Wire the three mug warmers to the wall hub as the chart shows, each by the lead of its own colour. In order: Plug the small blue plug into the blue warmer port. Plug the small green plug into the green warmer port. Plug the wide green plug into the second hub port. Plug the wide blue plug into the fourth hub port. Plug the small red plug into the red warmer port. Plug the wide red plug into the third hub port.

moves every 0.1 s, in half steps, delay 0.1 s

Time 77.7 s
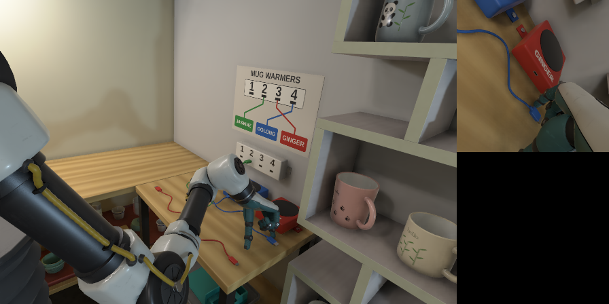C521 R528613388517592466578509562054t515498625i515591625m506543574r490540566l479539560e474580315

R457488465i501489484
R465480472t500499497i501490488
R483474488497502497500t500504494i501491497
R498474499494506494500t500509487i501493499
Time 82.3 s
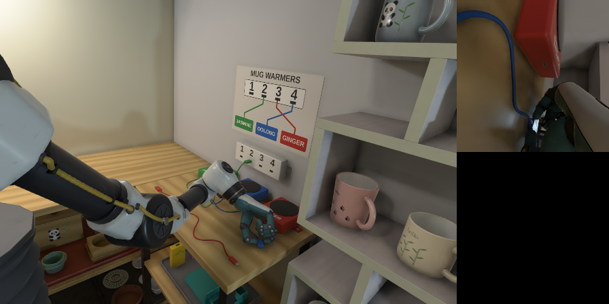C521 R528617387511571431599499516007t517531606i518564608m506543574r490540566l479539560e463572346

Rt500503500i500495500
Ri500499500
Rt500503500i500501500
Rt501500499i501498499
Rt501501499i501495498m500500498r500500498l500500498
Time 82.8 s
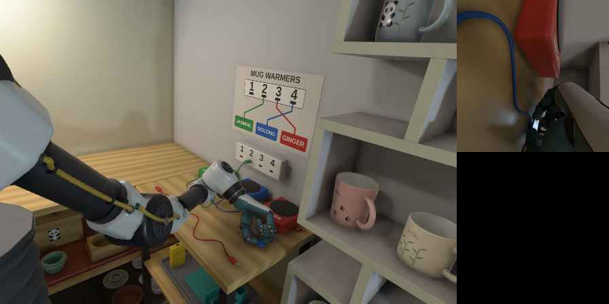C521 R528617387511571431599499516003t517534606i518563608m506543574r490540566l479539560e463572346

Rt501503498i501492497m500500497r500500497l501500497
Ri501493498m500500497
Rm500500497r500500497l501501497
Rm500500497r500500497
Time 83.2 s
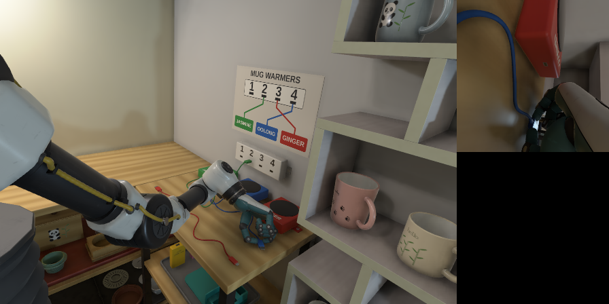C521 R528617387511571431599499516003t517534605i518561607m506543571r490540563l479539557e463572346

Rm500500497l500500498
Rt501504498i501494498m500500497r500500497l500500498
hold
R495496496t502509496i502490496m500500497r500501497l500501498
R495482496t502515492i503484492l500501498
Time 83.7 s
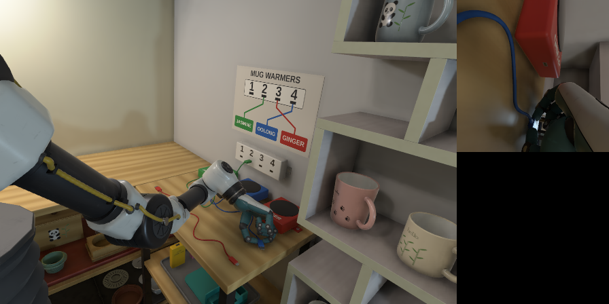C521 R528617387511571431599499516003t517534605i518561607m506543567r490540560l479540554e463572346

R494466500500496500500t502517491i503483491m500501497
R494450504500490500500t501514493i502486493r500501498l500501498
R492452510498480499500t501509496i500491495m500501498
R495460522498468499500t501508497i500492496m500501498
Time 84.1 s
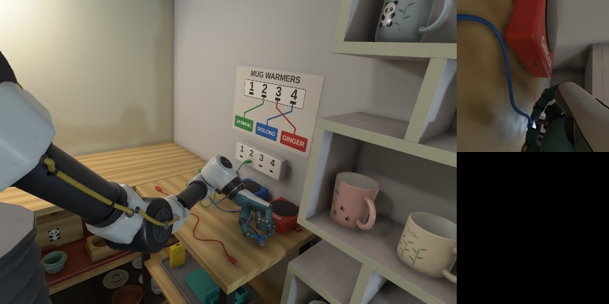C521 R528612387513571431598500519003t517534606i520560608m506544564r490541557l478541552e463573344

R495470528498462499500r499501499
R495472528500460500500
R495472528500460500500
R496472526500460500500
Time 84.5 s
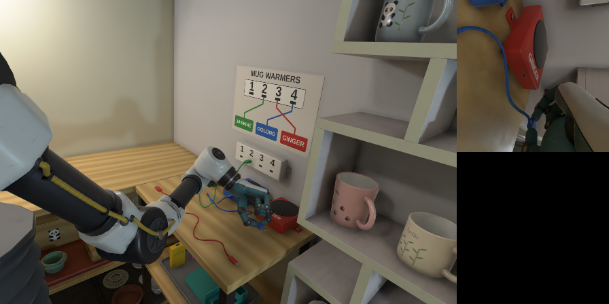C521 R528606393530571436591500542004t517534606i519560608m506545562r490542556l478542551e461576340

R496472526500460500500
R495472528501458498500
R497472528501460498500t501509495i501491495r500501500
R498470527500460500500t501508496i501492496
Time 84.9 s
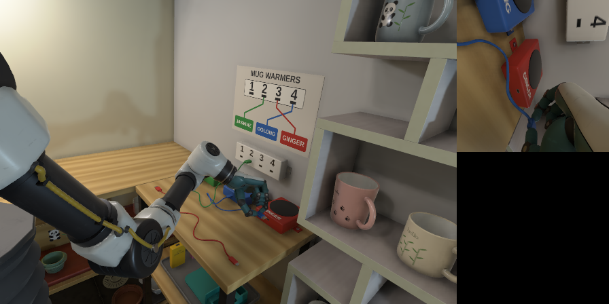C521 R528601399547570446575500566003t517534606i519560608m506545562r490542556l478542551e460579335

R496470524500460500500
R496472526500460500500t502509495i502491495
R496474526500460500500t501511494i502489494
R498474527500460500500t501508496i502492496
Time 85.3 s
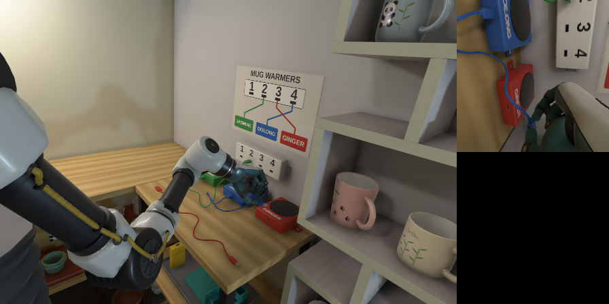C521 R528595405560570461554500584004t518534606i518560608m506545562r490543556l478542551e461581331

R498478525500460500500t501510495i502490495
R498482525500460500500t501512494i502489494
R498484525500458500500t501514493i502487493
R498484527502458501500t502516491i503486491
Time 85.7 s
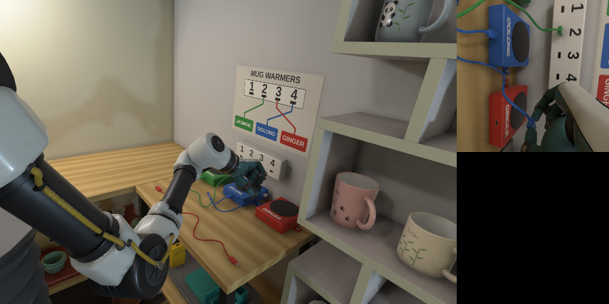C521 R528592411569570479528501596004t518534606i518560608m506545562r490543556l478542551e465581327

R498488527502460501500t502517490i504484490
R498490525500460500500t502518489i504483489
R500488525500460500500t502519489
R500486525499460502500
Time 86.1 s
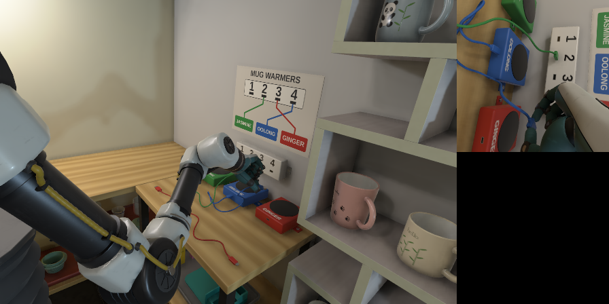C521 R528590418572570500499501600003t518534606i518560608m506545562r490543556l478542551e471579324

R500486525499460502500
R500486525500458500500
R500488525502458501500
R502488526502460501500
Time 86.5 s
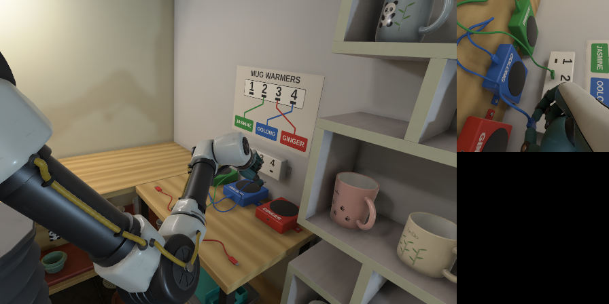C521 R529588424569570519471502596003t519534606i518560608m506545562r490543556l478542551e478576322

R502488526500460500500
R503488524500460500500
R506492525499466502500
R516500528499476502500
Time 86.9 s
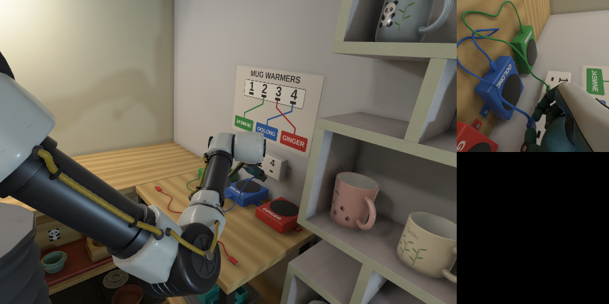C521 R529587430562570536448502586003t519534606i518560608m506545562r490543556l478542551e486570322

R524502529500486500500t501517490i504484491
R525502525t500515491i503485492
R516500514500498500500t500514492i503487493
R507498504t500509495i502491495r500501499
